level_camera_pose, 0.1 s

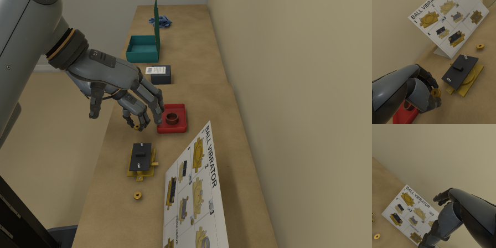R -117 304 371, 0 100 0, 99 0 13, 96, tips 17 -13 122, 29 106 123, 6 107 125, -18 107 121. L -199 679 729, -1 100 -1, -95 -1 30, 19, tips 17 -28 123, 25 -65 125, 6 -64 124, -13 -40 59. Base. Camera 778, 0 68 74, 100 1 0
R471576343500600500599500513096t500500500i500500500m500500500r500500500 L450670432499600499405499530019t500500500i500500500m500500500r500500500 B500500500

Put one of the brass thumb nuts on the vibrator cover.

L453669426500600499400500493005t502486496i499507498m500507497r500499499
